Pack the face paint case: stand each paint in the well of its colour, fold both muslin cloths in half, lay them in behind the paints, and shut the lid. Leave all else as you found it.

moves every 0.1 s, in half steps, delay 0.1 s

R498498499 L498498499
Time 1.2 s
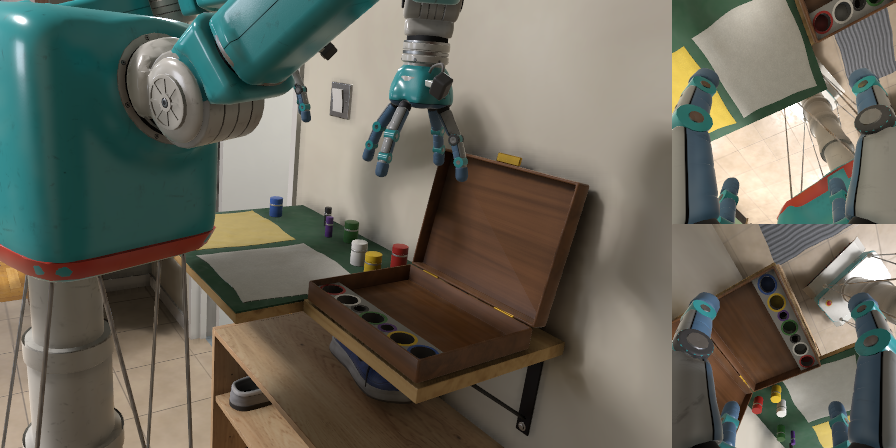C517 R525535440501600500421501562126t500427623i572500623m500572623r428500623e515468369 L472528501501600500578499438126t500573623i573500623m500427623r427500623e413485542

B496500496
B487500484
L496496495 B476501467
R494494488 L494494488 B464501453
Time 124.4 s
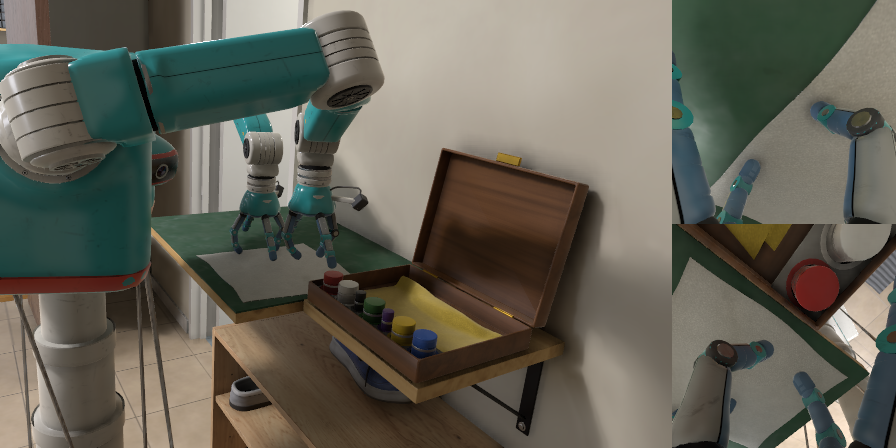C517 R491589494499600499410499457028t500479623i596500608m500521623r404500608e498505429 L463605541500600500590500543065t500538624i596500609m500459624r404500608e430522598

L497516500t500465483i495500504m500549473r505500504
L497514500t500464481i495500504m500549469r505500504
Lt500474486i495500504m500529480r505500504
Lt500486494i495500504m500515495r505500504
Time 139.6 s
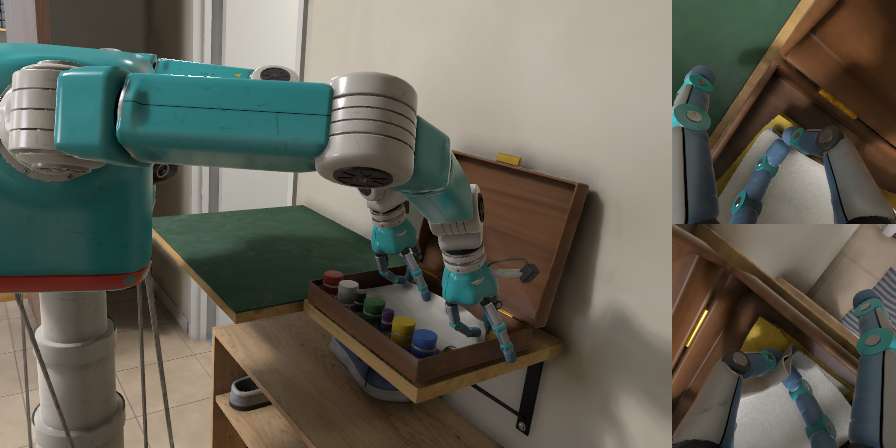C517 R560600452533593517414537464000t500489623i576500622m500502618r424500622e506520388 L536601499533593517585463539000t500508622i576500622m500497619r424500622e468525534

R508498506t500490500i515500491m500518505r485500490 Lt500512501i515500491m500483504
R511496508t500489501i513500491m500519506 L502498501t500513502i512500492m500482505r489500493
R514496511i509500493m500512503r491500493 L503496502t500508502i508500494m500488503r491500493
R516496512t500497500m500505501r495500496 L505494504t500503500i506500495m500495501
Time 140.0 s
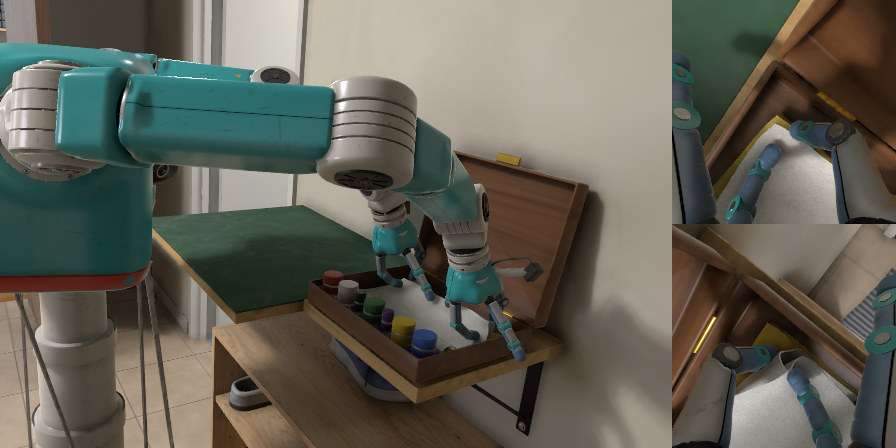C517 R562600453533593517414537464021t500482623i591500613m500516622r411500614e506521390 L537601499533593517585463539021t500518623i591500613m500484622r410500614e468525534

R517496510 L504494505
R514494511i503500497r498500498 L502494504i502500498
R513490510r498500499 L503490502
R506482505 L500474500
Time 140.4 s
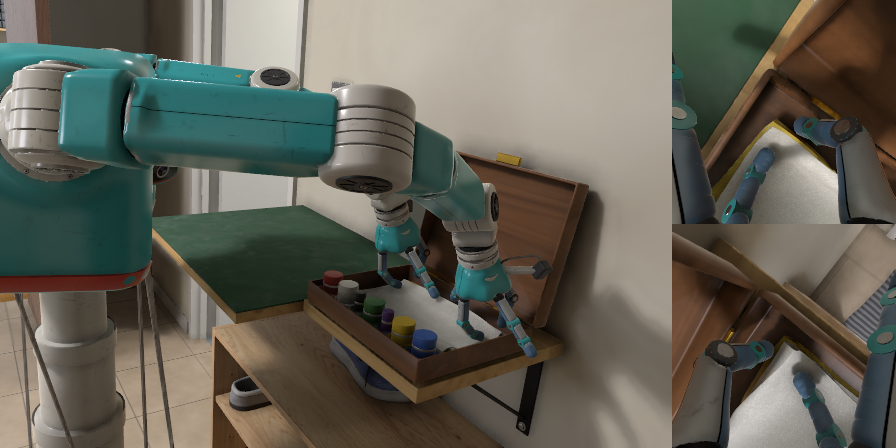C517 R566600456532593517414537464028t500479623i595500610m500521623r406500610e507523394 L538600500533593517585463539028t500521623i596500608m500479623r404500609e468526534

R500476500i503500498 L494458498
R495464496 L474440498
R491454496 L451428499
R478446489498498499500i501500499 L430428500
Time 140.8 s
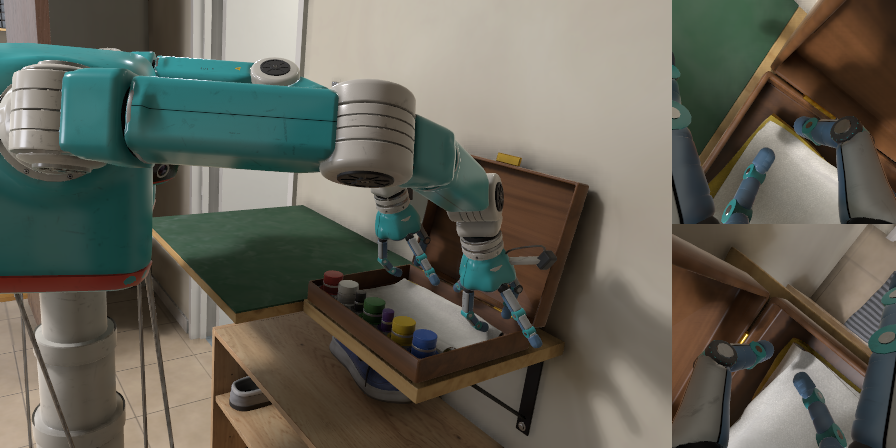C517 R567595456532593517414537464028t500479623i595500609m500521623r404500609e507521394 L536592500533593517585463538028t500521623i596500608m500479623r404500609e468519537

R464444481498496499500 L413438503
R455446474500492500500 L402444507499498504500e475432551
R449450472500490500500 L400448513497496508500e470438550
R447454471497490500500 L400454523493494512500e466450559
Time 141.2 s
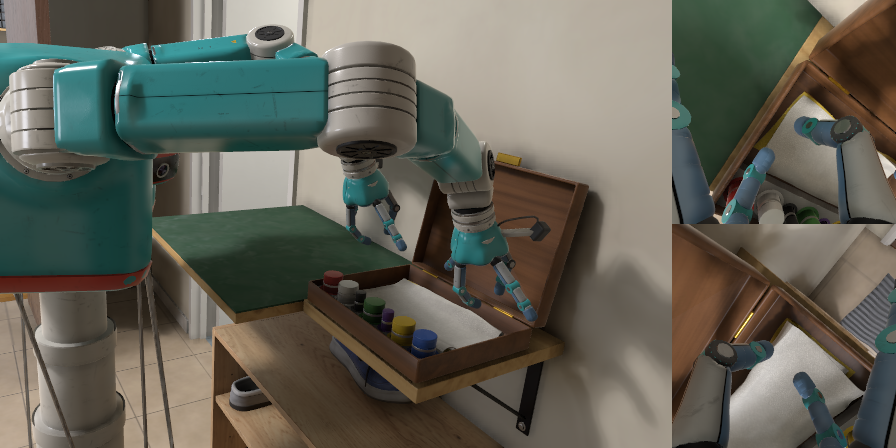C517 R560584452533593518416537461028t500479623i597500608m500521623r404500609e505512386 L519579501532593517585464539028t500521623i596500608m500479623r404500609e463504548

R447454471497492500500 L402460531490494517500e463464567
R448454473500492500500 L403468543486490522500e459476574
R449456472500490500500 L407472548485488526500e454484578
R455460477498492499500 L411476549484488528500e451492576
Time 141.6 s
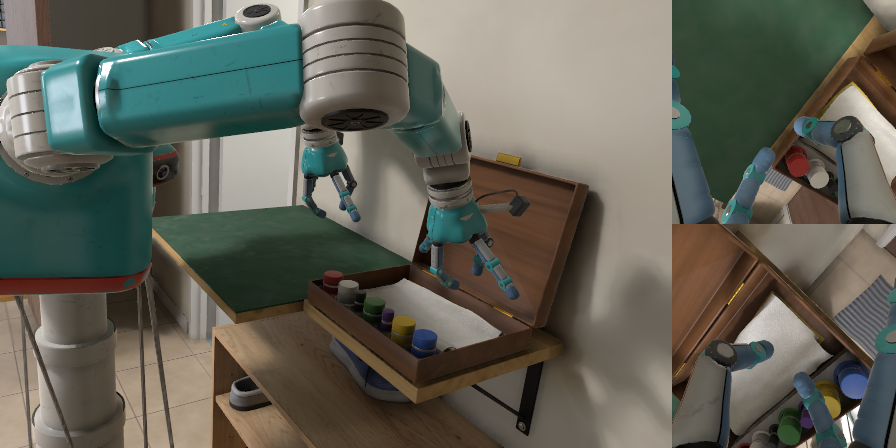C517 R549575446532593519419537455028t500479623i597500608m500521623r404500609e500504374 L498571508521597511586476545028t500521623i596500608m500479623r404500609e455495562

R462468481497494500500 L415480547485490526500
R472474487499496502500 L434482535487492520500
R482482491500496500500 L458488523492494514500
R490490493 L480492510497498508500
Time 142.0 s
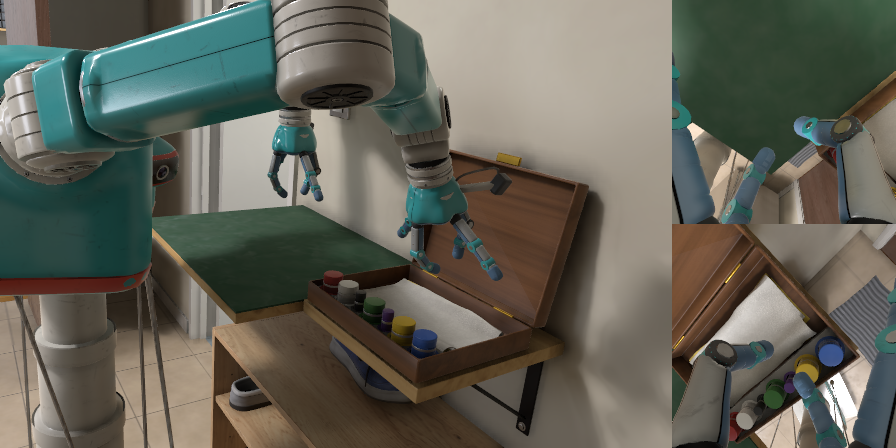C517 R541568442531593520422537450028t500479623i597500608m500521623r404500609e496500367 L480566517504600502585496553028t500521623i596500608m500479623r404500609e445494577

L493496502
hold
hold
hold
Rt500493503i496500503m500507503r503500502
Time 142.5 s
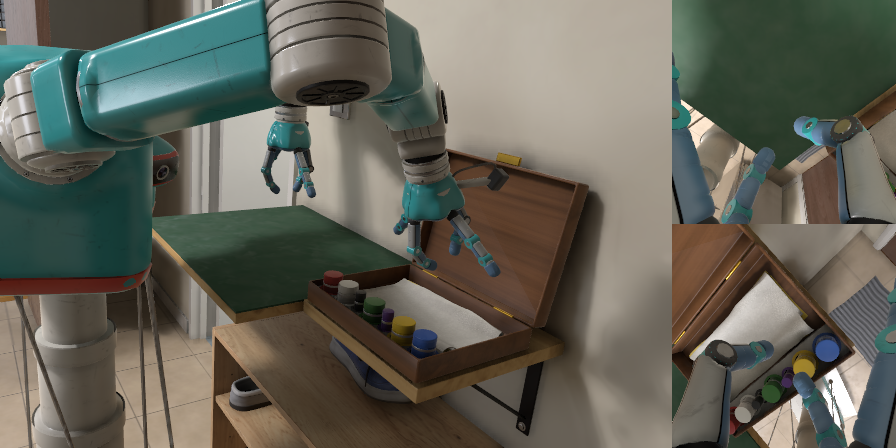C517 R540567441532593520422537449028t500479623i597500608m500521623r404500609e496500366 L478566518500600500584500554028t500521623i596500608m500479623r404500609e443494579

Rt500476505i489500508m500524505r510500507
Rt500462504i482500513m500541503r518500512
Rt500458498i480500512m500545498r519500511
Rm500533495r515500508
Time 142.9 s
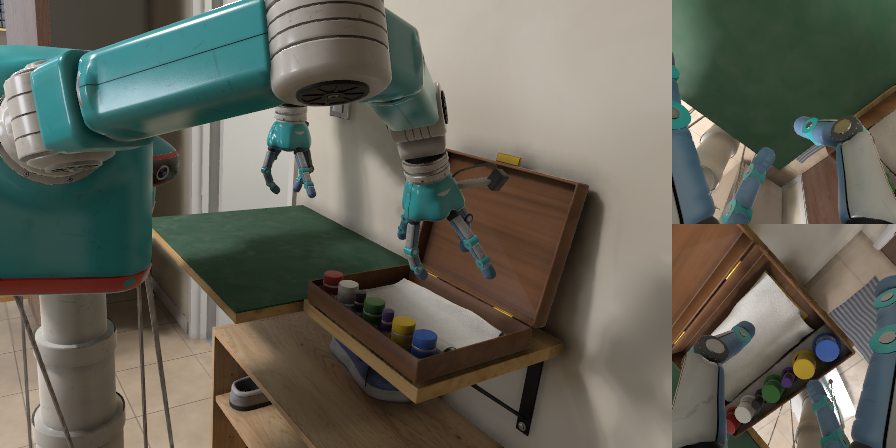C517 R540567441531593520422537449083t500451628i585500617m500547628r415500617e496500366 L478566518500600500584500554028t500521623i596500608m500479623r404500609e443494579

Rt500483495
Rr504500502
hold
hold
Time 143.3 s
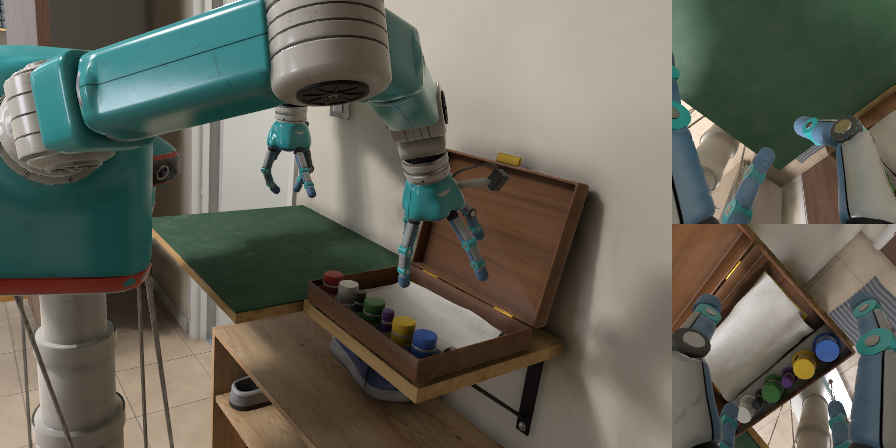C517 R540567441531593520422537449126t500428623i574500623m500572623r427500623e496500366 L478566518500600500584500554028t500521623i596500608m500479623r404500609e443494579

R502488507500496497500t500504500i495500500m500496500r505500500 Lt500505500m500495500
R508478516498490493500t500513500i487500500m500488500r512500500 Lt500513500m500487500
R515466526496482489500t500513500m500488500r512500500e503482522 Lt500521500m500479500
R520454533494476485500t500510500i489500500m500489500r511500500 Lt500525500m500474500
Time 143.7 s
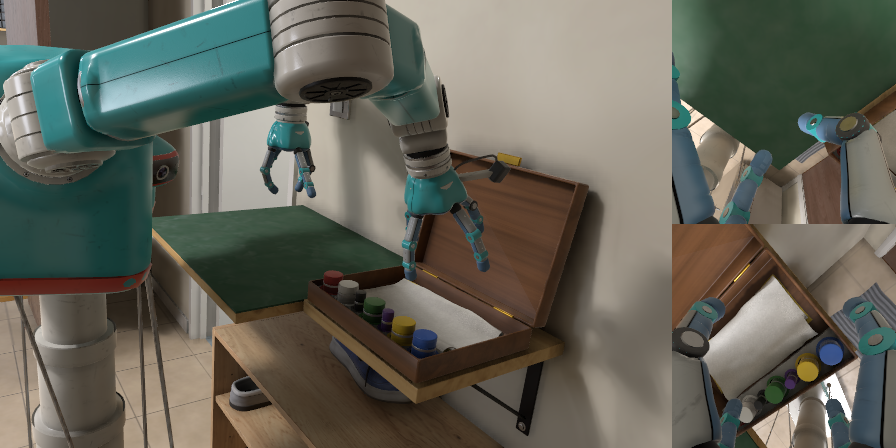C517 R541564443533592521426539445116t500436623i565500623m500565624r435500624e496499367 L478566518500600500584500554042t500528623i596500608m500473623r404500609e443494579

R523446540493472482500t500506500i488500500m500489500r511500500 Lt500527500m500471500
R523444542492472481500t500505500i488500500m500489500r511500500 Lt500522500m500476500
R526444542492472481500t500504500i488500500m500489500r511500500
R525442544492470481500t500505500i488500500m500489500r511500500 Lm500493499
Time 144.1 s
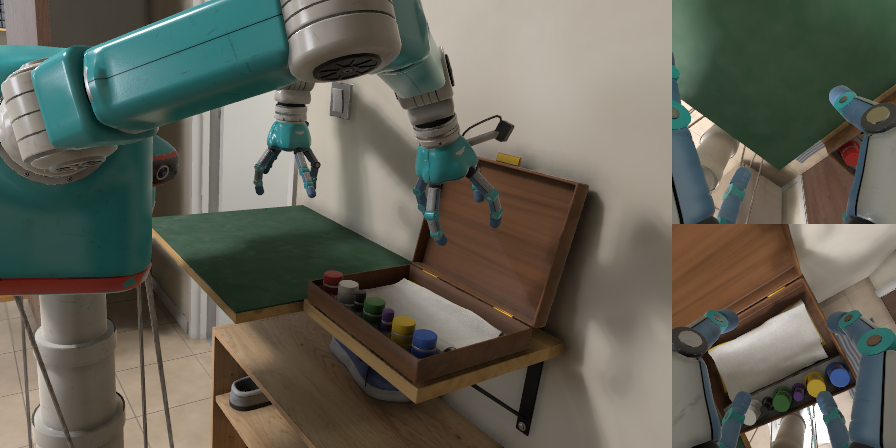C517 R547553452541588523445544429094t500445623i552500623m500552623r448500623e497495374 L478566518500600500584500554103t500558623i596500608m500443624r404500609e443494579

R525442544492470481500t500506500i495500500m500496500r505500500
R526442542493470480500t500508500i495500500m500495500r505500500
R528444546493470480500t500509500m500496500r504500500
R535450551494472481500t500501500i493500499m500493499r507500499
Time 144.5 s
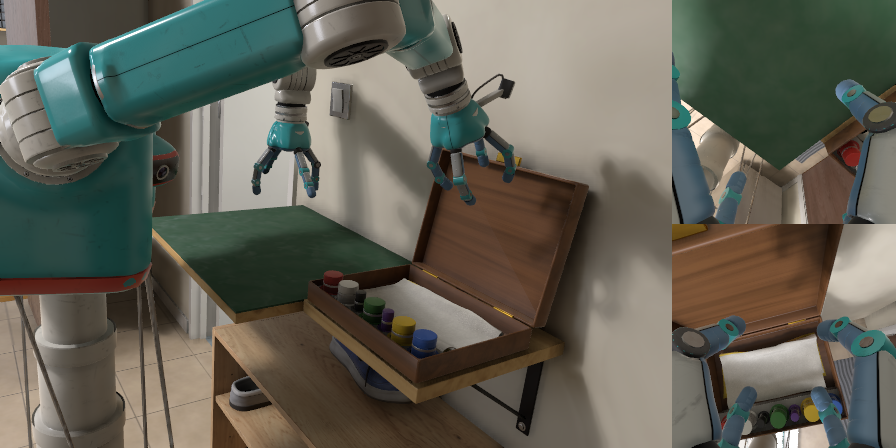C517 R553541462548584528469545416079t500452623i544500623m500545623r455500623e498492381 L478566518500600500584500554110t500562623i596500608m500439623r404500609e443494579

R547458560496474479500t500514498i475500494m500474494r526500494
R557470567500478477500t500501500i498500500m500498500r502500500
R563490567503486480500t500516498i486500497m500485497r515500497
R560506560505494484500t500497500i513500502m500512502r488500502
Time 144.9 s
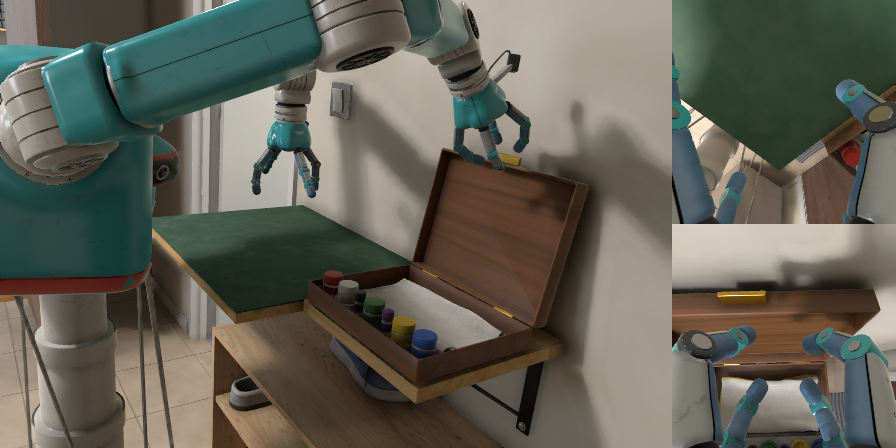C517 R564534476554576535492546412057t500460623i531500621m500531622r469500622e500493392 L478566518500600500584500554110t500562623i596500608m500439623r404500609e443494579

R545512543504498488500m500510501e508520553
R530508527503500492500t500493501i512500502
R513502512504500495500
hold
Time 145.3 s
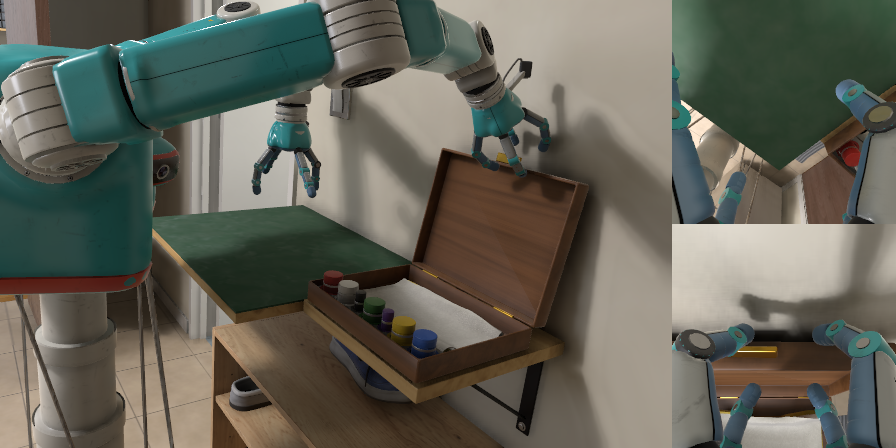C517 R574536484559572538496549413068t500459623i541500623m500540623r460500623e502498404 L478566518500600500584500554110t500562623i596500608m500439623r404500609e443493579

hold
hold
R498510509
R500524517
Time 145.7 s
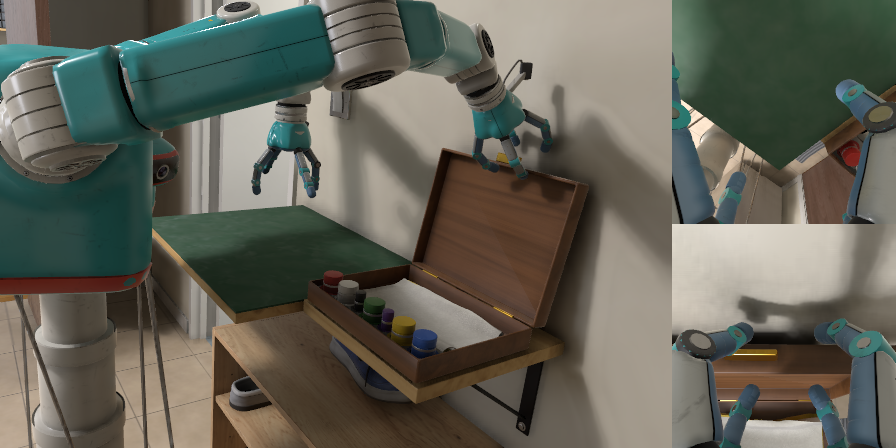C517 R574536485559571538497550413070t500458623i542500623m500542623r459500623e502498404 L478566518500600500584500554110t500562623i596500608m500439623r404500609e443494579

R496530512
R487524498499500502500
R467506478494500508500
R443486463491500516500
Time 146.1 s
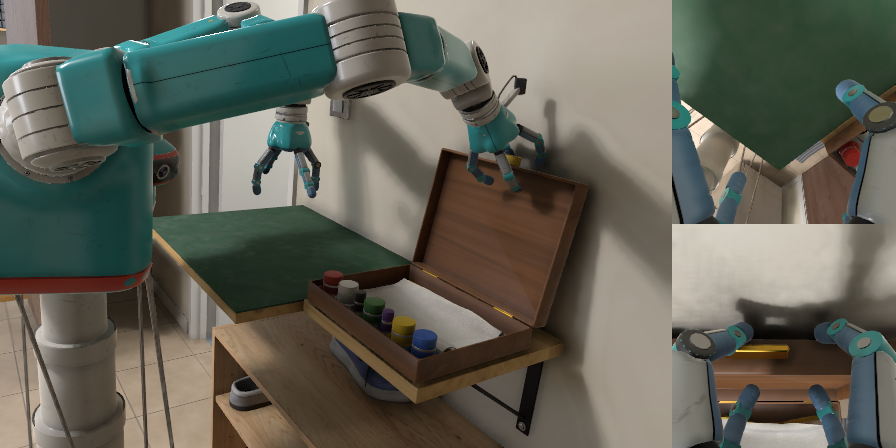C517 R573543486558572537496549413071t500458623i542500623m500542623r459500623e503501405 L478566518500600500584500554110t500562623i596500608m500439623r404500609e443494579

R423478453488500519500t500501500
R413480445486502522500
R411492441487502520500
R415504444491500516500
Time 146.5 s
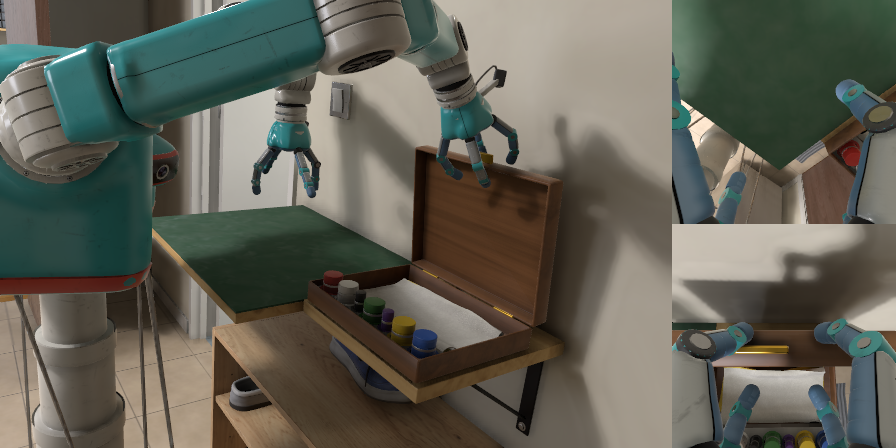C517 R556540475548583530489540409070t500458623i542500623m500542623r459500623e501494395 L478566518500600500584500554110t500562623i596500608m500439623r404500609e443494579

R418516449498500503500
R425524454505500494500e479486432
R429536455510498487500
R434546458511498486500
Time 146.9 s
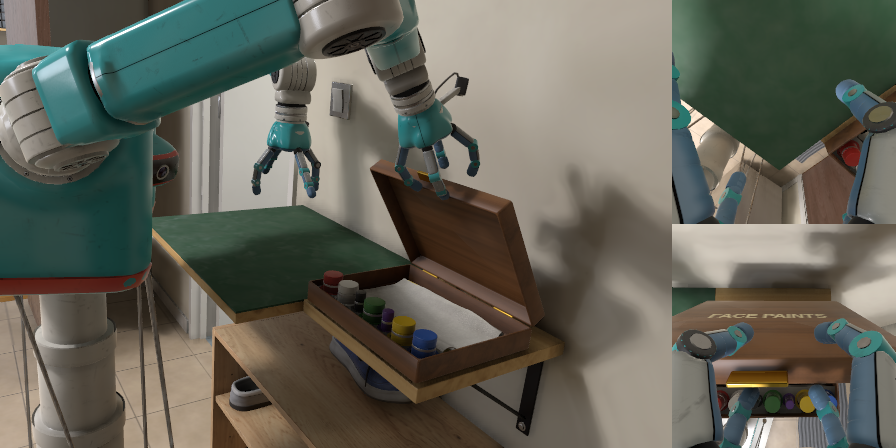C517 R539545464548582530489540409070t500458623i542500623m500542623r458500623e497490381 L478566518500600500584500554110t500562623i596500608m500439623r404500609e443494579

R440554463511500486500
R444562465508500486500
R450566470508500489500
R455570474507500490500
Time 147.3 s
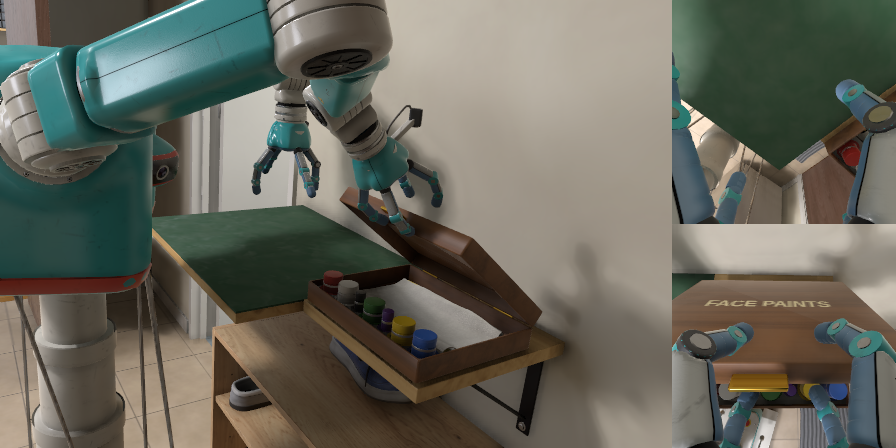C517 R526557456557574536495547412070t500458623i542500623m500542623r458500623e495494369 L478566518500600500584500554110t500562623i596500608m500439623r404500609e443494579

R462574477505500494500e513548490
R467576480
R474574485
R481568488
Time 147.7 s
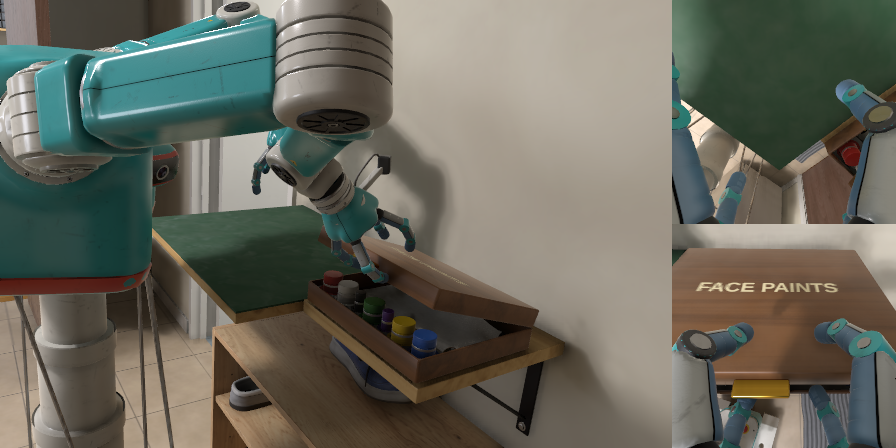C517 R519574451559571538496550413070t500458623i542500623m500542623r458500623e497505366 L478566518500600500584500554110t500562623i596500608m500439623r404500609e443494579

R487558490
R491546496r502500500e510530507
R492532497e506522505
R496520499e504516501
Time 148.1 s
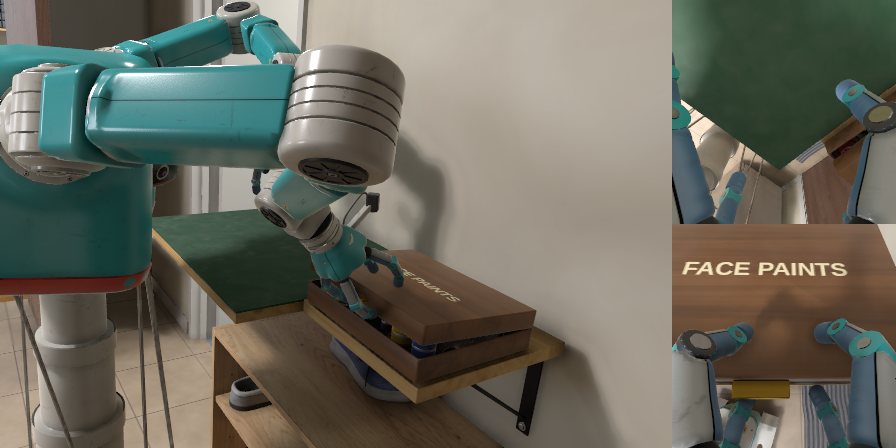C517 R517586450559571538496550413070t500458623i542500623m500542623r458500623e500515367 L478566518500600500584500554110t500562623i596500608m500439623r404500609e443494579

R498514499
R498508499
R498504499
R498502499
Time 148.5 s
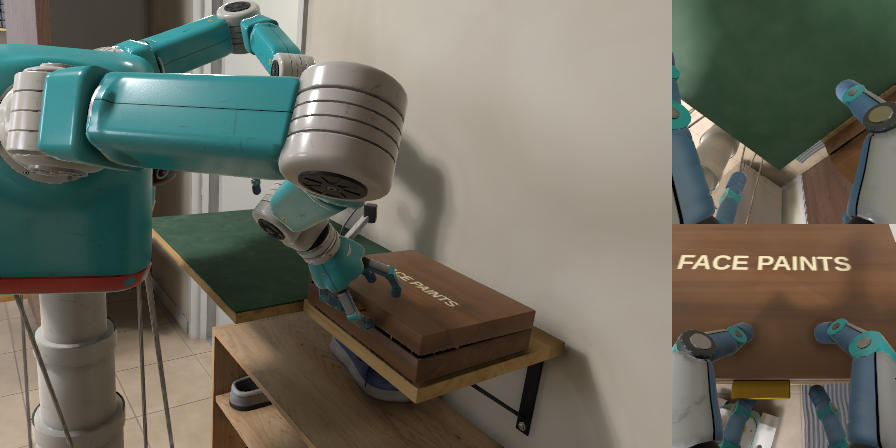C517 R517590450559571538496550413070t500458623i542500623m500542623r458500623e500518367 L478566518500600500584500554110t500562623i596500608m500439623r404500609e443493579

R498502499
R498502499
R500502500
R499504502
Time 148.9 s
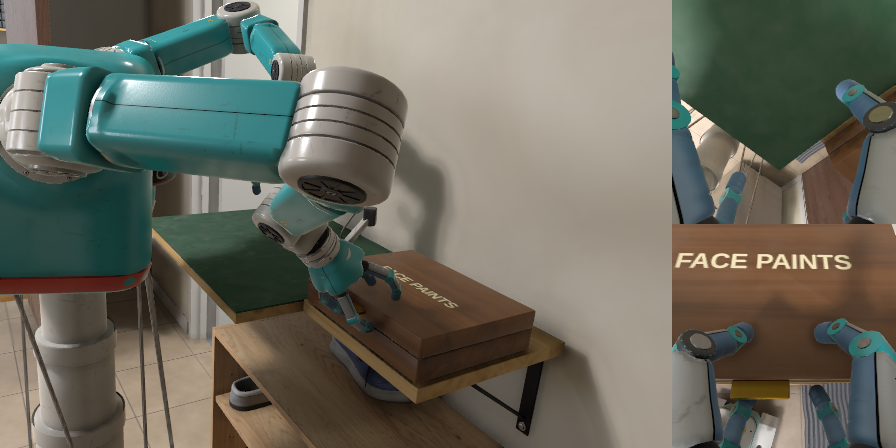C517 R517591450559571538496550413070t500458623i542500623m500542623r458500623e501519367 L478566518500600500584500554110t500562623i596500608m500439623r404500609e443494579

R497504500r502500500
R498504499
R498502499r499500500
Rr499500500
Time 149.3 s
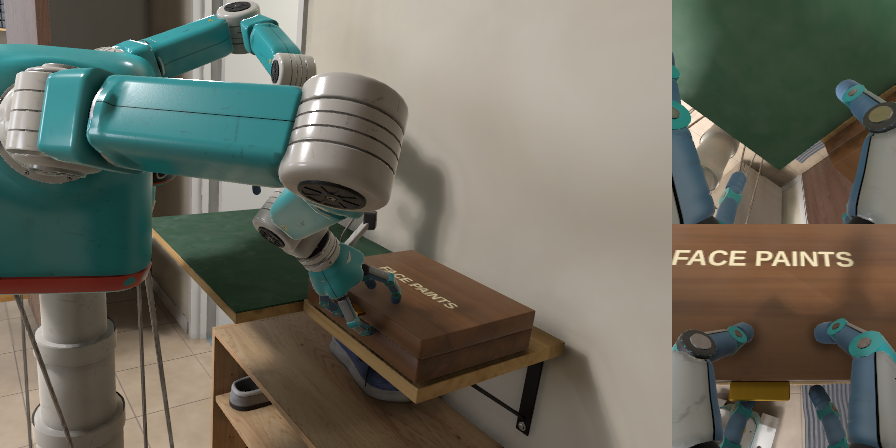C517 R517592450559571538496550413070t500458623i542500623m500542623r459500623e501521368 L478566518500600500584500554110t500562623i596500608m500439623r404500609e443493579

hold
hold
R493498500t500492500i508500500m500508500r491500500
R488496499t500483500i517500500m500516500r483500500
R486496499t500481500i519500500m500519500r481500500
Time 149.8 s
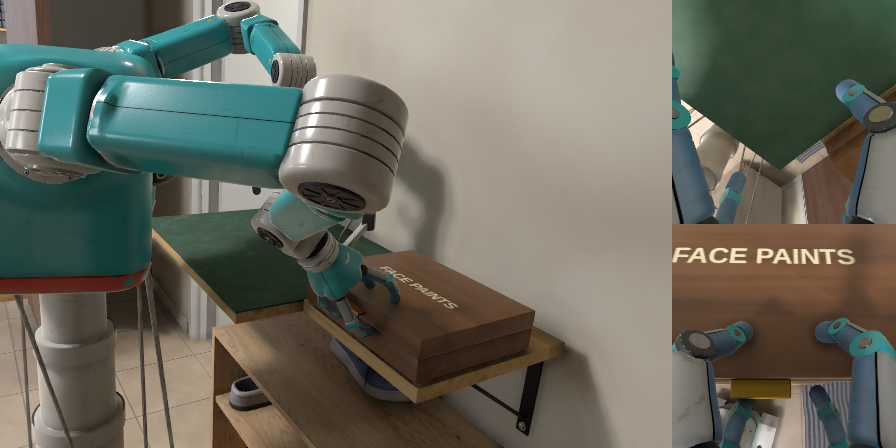C517 R516592450559571538496550413077t500455623i545500623m500545623r455500623e501521368 L478566518500600500584500554110t500562623i596500608m500439623r404500609e443493579

R486496499
R486496499
R486494499
R488478499498500503500
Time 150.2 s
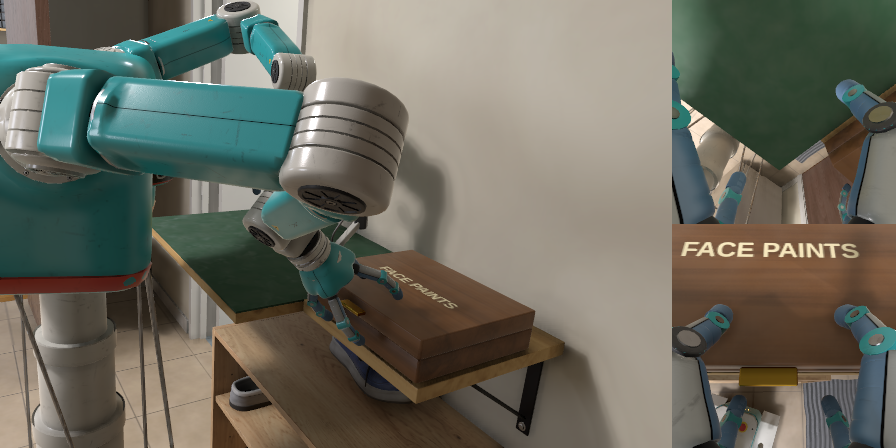C517 R513592450559571538496550413109t500439623i561500623m500561623r439500623e501522368 L478566518500600500584500554110t500562623i596500608m500439623r404500609e443493579

R494456501494500508500e497452500
R500430503488500516500e491416506
R505412504482500524500e482398507
R508404503481500528500e474398505
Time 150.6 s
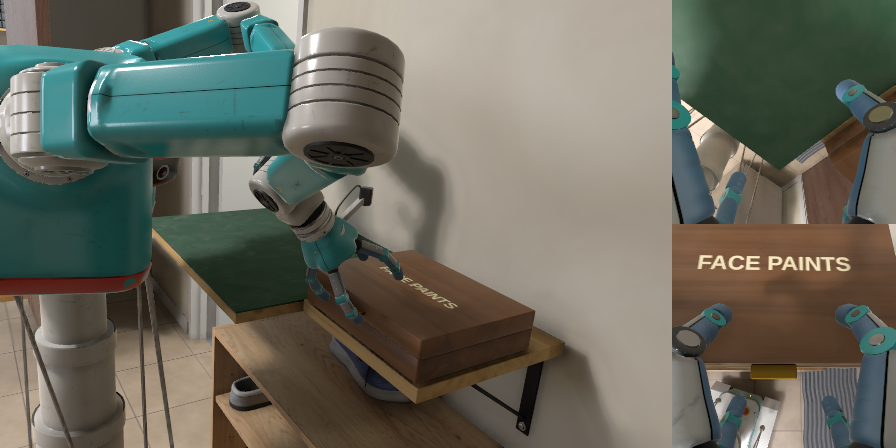C517 R512581450553578533492544410110t500438623i561500623m500562623r439500623e500512368 L478566518500600500584500554110t500562623i596500608m500439623r404500609e443494579

R505410504484502528500e474416508
R502430504488502523500
R500452503491500516500
R500478500494500508500
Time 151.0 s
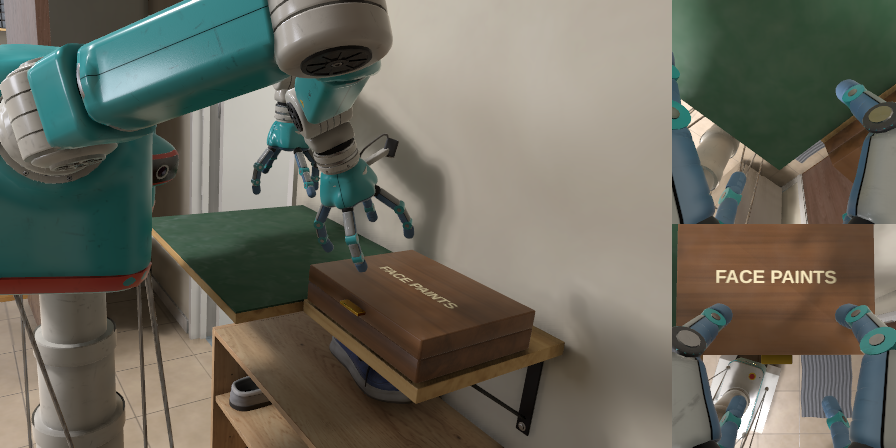C517 R513565451537589524485532406110t500438623i561500623m500562623r439500623e495494370 L478566518500600500584500554110t500562623i596500608m500439623r404500609e443493579

R498492499
hold
hold
hold
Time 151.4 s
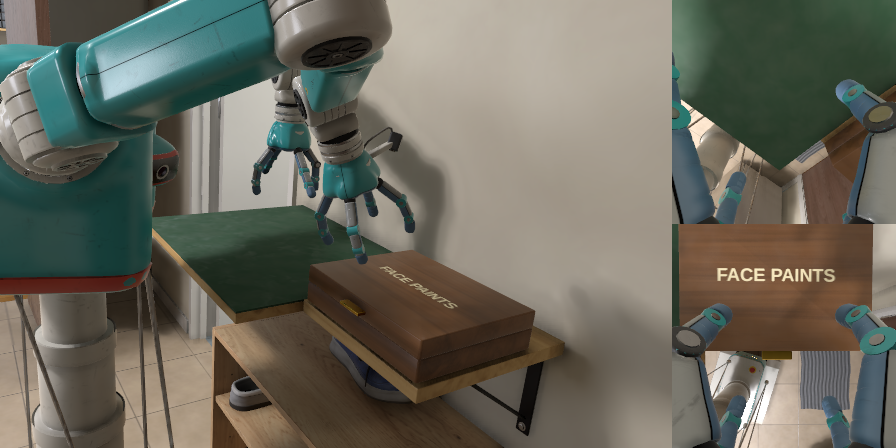C517 R513564450535591523485529406110t500438623i561500623m500562623r439500623e494492370 L478566518500600500584500554110t500562623i596500608m500439623r404500609e443494579

hold
hold
hold
hold
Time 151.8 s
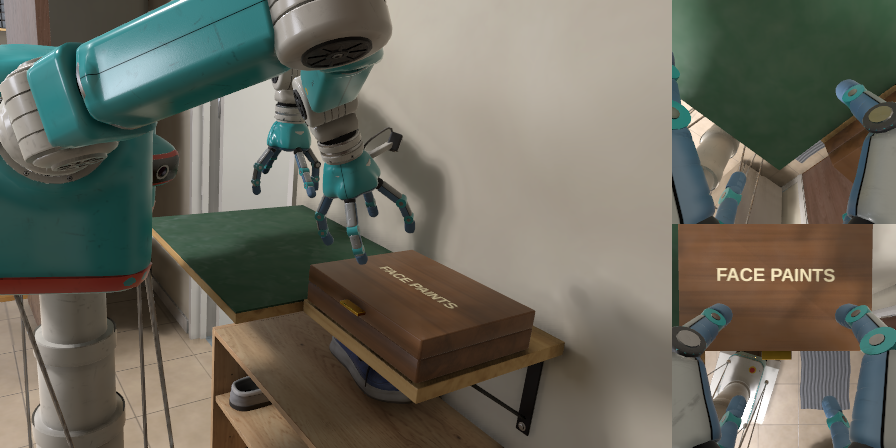C517 R513564450536591523485529406110t500438623i561500623m500562623r439500623e494492370 L478566518500600500584500554110t500562623i596500608m500439623r404500609e443494579

hold
hold
hold
hold
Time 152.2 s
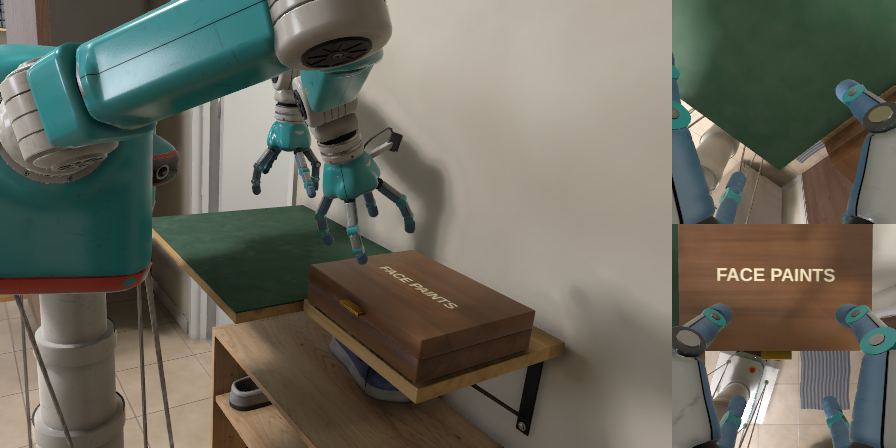C517 R513564450536591523485529406110t500438623i561500623m500562623r439500623e494492370 L478566518500600500584500554110t500562623i596500608m500439623r404500609e443494579

done
